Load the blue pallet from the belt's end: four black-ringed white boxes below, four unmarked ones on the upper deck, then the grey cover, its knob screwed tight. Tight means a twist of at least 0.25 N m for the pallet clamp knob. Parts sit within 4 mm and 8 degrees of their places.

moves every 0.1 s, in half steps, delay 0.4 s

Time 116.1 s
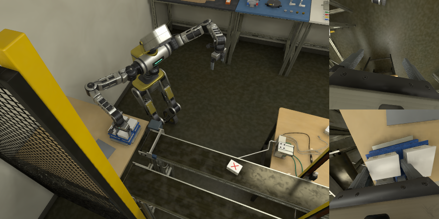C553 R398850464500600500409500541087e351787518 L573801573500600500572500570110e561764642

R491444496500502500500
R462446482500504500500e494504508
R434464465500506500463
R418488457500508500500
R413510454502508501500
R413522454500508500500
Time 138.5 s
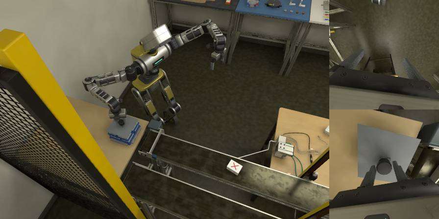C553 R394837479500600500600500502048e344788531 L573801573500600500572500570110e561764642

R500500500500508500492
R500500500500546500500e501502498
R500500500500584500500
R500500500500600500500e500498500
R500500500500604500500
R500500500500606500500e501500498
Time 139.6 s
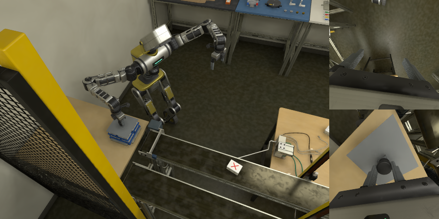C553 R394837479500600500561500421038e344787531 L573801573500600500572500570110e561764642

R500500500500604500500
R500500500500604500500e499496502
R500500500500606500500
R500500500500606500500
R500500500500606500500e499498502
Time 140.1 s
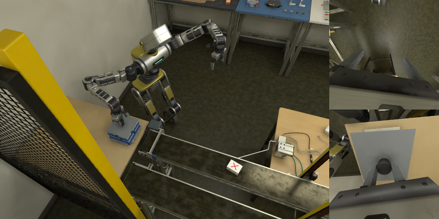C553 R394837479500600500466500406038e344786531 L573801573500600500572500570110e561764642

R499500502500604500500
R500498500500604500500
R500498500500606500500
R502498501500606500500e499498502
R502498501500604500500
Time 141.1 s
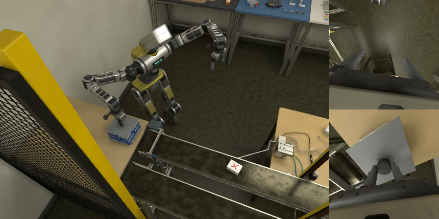C553 R394837479500600500429500570038e344783531 L573801573500600500572500570110e561764642

R500498500500598500500
R500498500500560500500
R500498500500520500500
hold
hold
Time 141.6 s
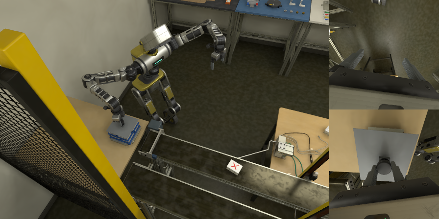C553 R394837479500600500521500598038e345781531 L573801573500600500572500570110e561764642

hold
hold
R502496501
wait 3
R502496501498500499510
hold
R499496502500500500500
hold
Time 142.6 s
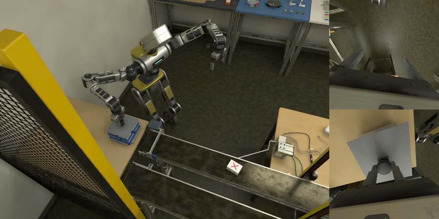C553 R394837479500600500546500589038e345780531 L573801573500600500572500570110e561764642

R498502499500476500500
R500502500500434500500e499510497
R500500500500406500500
R500500500500396500500
R500500500500396500500e499510497
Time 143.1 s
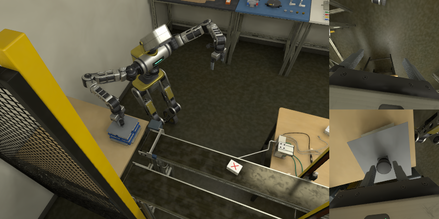C553 R394836479500600500539500592048e345780532 L573801573500600500572500570110e561764642

R500500500500396500500
R500500500499396502500
R500500500499394502500e497510501
R500500500500394500500
R500500500500396500500
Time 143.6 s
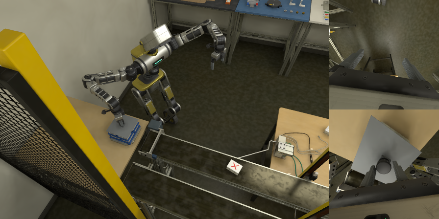C553 R394836479501600500456500590048e344782532 L573801573500600500572500570110e561764642

R500500500500396500500
R500500500500396500500e497512501
R500500500500396500500
R500500500500394500500
R500500500500394500500
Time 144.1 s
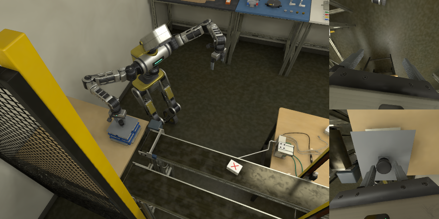C553 R394836479500600500401500512048e344783531 L573801573500600500572500570110e561764642

R500500500500396500500e501506498
R500500500500396500500
R500500500500396500500
R500500500500396500500e497510501
R500500500500396500500
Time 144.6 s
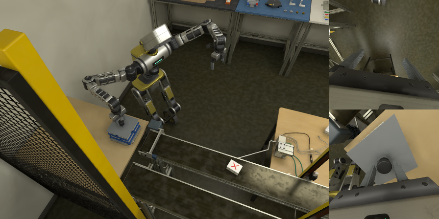C553 R394836479500600500445500417048e344785531 L573801573500600500572500570110e561764642

R500500500500394500500
R500500500500394500500
R500500500500396500500e501506498
R500500500500396500500
R500500500500396500500
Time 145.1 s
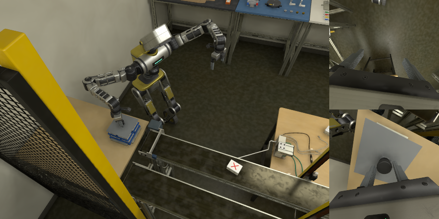C553 R394836479500600500531500405048e344787531 L573801573500600500572500570110e561764642

R500500500500396500500e498510499
R500500500500418500500
R500502500500462500500
hold
R500500500500500500500
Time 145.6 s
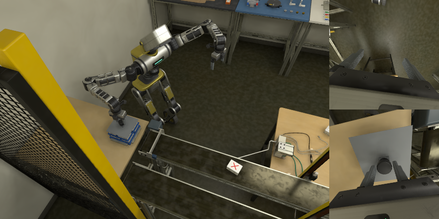C553 R394836479500600500597500474048e344787531 L573801573500600500572500570110e561764642

R500500500500500500484
hold
hold
hold
R500500500500508500500
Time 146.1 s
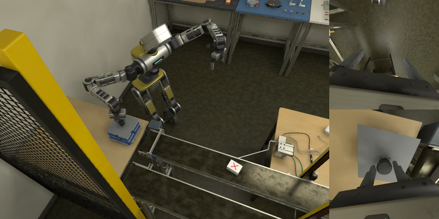C553 R394837479500600500600500501048e344789531 L573801573500600500572500570110e561764642

R500500500500544500492
R500500500500584500500
R500500500500602500500e500500500
R500500500500604500500
R500500500500604500500
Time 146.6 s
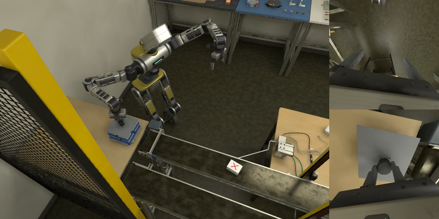C553 R394837479500600500600500494038e344789531 L573801573500600500572500570110e561764642

R500500500500606500500
R498500499500606500500e500498500
R497500501500604500500
R499500502500604500500
R499500502501606498500e501494503
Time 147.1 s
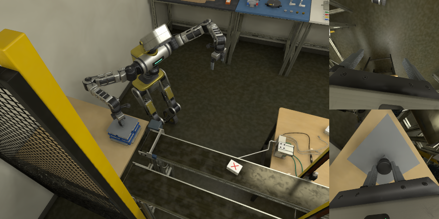C553 R394837479500600500553500415038e344787531 L573801573500600500572500570110e561764642

R499500502501606498500
R499500502500604500500e499498502
R499498502500604500500
R499498502501606498500
R499498502501606498500e499500502
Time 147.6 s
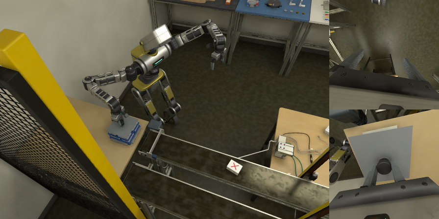C553 R394837479500600500448500415038e344785531 L573801573500600500572500570110e561764642

R501498503501604498500
R501498503501604498500
R501498503501606498500
R501498503501606498500e501496503
R501498503501604498500
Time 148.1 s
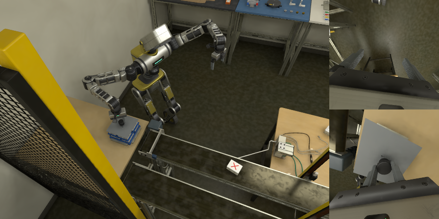C553 R394837479500600499401500488038e344785531 L573801573500600500572500570110e561764642

R502498501501604498500e499500502
R502498501501606498500
R502498501499606497500
R502498501498604499500e501494503
R502498501500604500500
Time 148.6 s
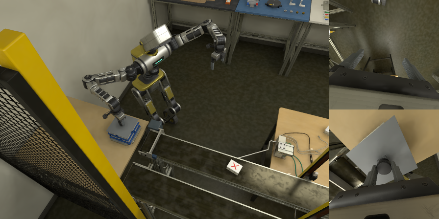C553 R394837479499600500436500577038e344783531 L573801573500600500572500570110e561764642

R502498501500598500500
R503498499500560500500
R503498499500520500500
hold
hold
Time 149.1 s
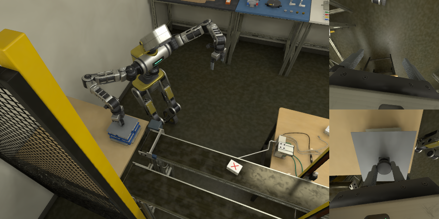C553 R394837479500600500538500593038e345780532 L573801573500600500572500570110e561764642

R500498500498500499510
hold
hold
R500500500
R500500500500492500500
R500500500500454500500e499510497
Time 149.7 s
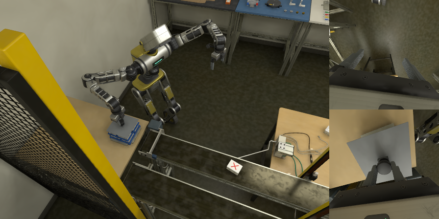C553 R394837479500600500546500589044e345780532 L573801573500600500572500570110e561764642

R500500500500414500500
R500500500500396500500
R500500500499392502500e498512499
R500500500499392502500
R500500500500392500500
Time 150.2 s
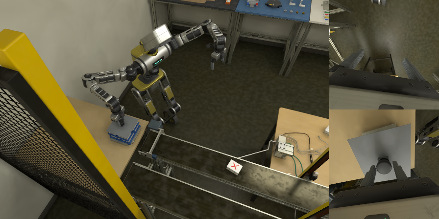C553 R394836479501600500524500597048e344781532 L573801573500600500572500570110e561764642

R500500500500392500500
R500500500500392500500e498510499
R500500500500392500500
R500500500500394500500
R500500500499394502500
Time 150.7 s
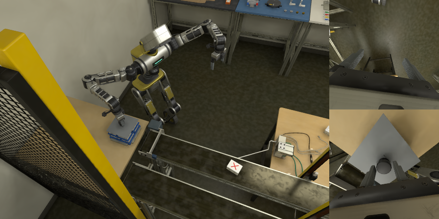C553 R394836479500600500429500571048e344783532 L573801573500600500572500570110e561764642

R500500500500392500500e497512501
R500500500500392500500
R498500499500392500500
R500500500500392500500
R500500500500392500500e501506498
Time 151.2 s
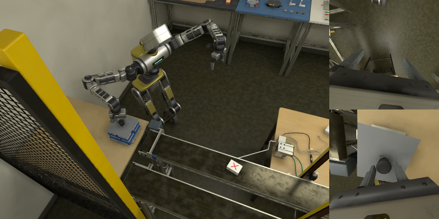C553 R394836479500600500401500486048e344784531 L573801573500600500572500570110e561764642

R500500500500392500500
R500500500500392500500
R500500500500394500500e498510499
R500500500500394500500
R500500500500392500500
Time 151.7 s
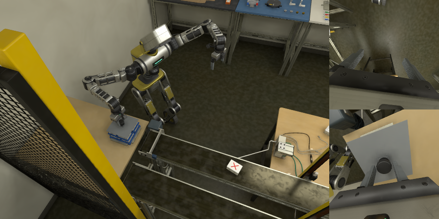C553 R394837479500600500471500404048e344786531 L573801573500600500572500570110e561764642

R500502500500392500500
R500500500500392500500e501506498
R500500500500392500500
R500500500500392500500
R500500500500392500500e498510499
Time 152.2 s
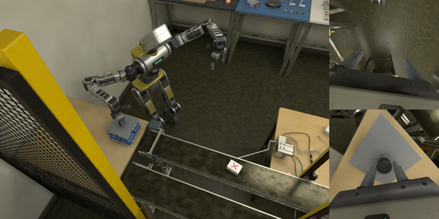C553 R394837479500600500559500419048e344787531 L573801573500600500572500570110e561764642

R500500500500392500500
R500500500500400500500
R500502500500438500500
hold
hold
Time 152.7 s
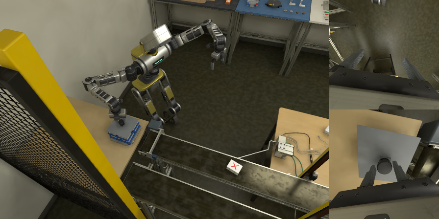C553 R394837479500600500600500509048e344789531 L573801573500600500572500570110e561764642

hold
R500500500500500500480
hold
hold
hold
